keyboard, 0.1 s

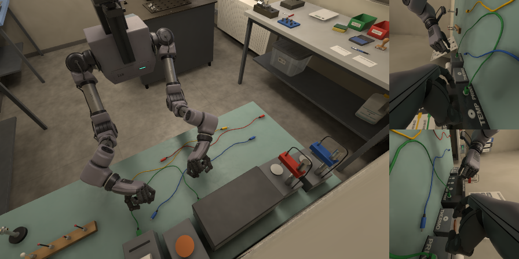R -221 719 206, 36 64 -68, 93 -17 33, 15, tips 16 25 108, 23 67 109, 5 44 74, -11 40 66, -27 38 59. L 1 718 327, 34 62 -71, 82 17 55, 16, tips 16 -25 108, 23 -68 109, 5 -44 74, -11 -40 66, -27 -38 60. Base. Camera 815, -4 78 62, 100 5 0

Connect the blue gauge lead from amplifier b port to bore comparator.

R> x1 L> x1 B -7 18 0.0
